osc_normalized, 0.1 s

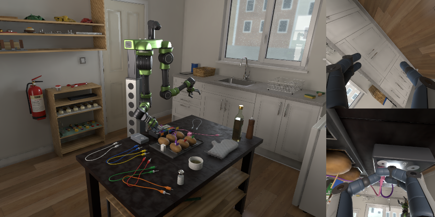R 294 -365 809, 28 55 -78, -95 28 -14, 0, tips 0 -9 127, 12 -1 126, -12 16 132. L 308 630 877, 38 64 -66, -83 -8 -55, 88, tips 0 53 146, 12 -52 147, -12 -52 147. Base. Camera 955 -1832 1549, -38 87 -32, 91 40 2

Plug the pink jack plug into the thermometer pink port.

[-0.031, -0.044, 0.071, 0.003, -0.005, 0.000, 0.68, 0.000, -0.042, 0.007, 0.000, 0.055, 0.010, 0.000, 0.038, -0.001, 0.123, -0.076, 0.015, 0.024, -0.076, -0.009, -0.08, 0.000, -0.021, -0.019, 0.000, 0.020, -0.022, 0.000, 0.020, -0.022, 0.000, 0.000, 0.000]
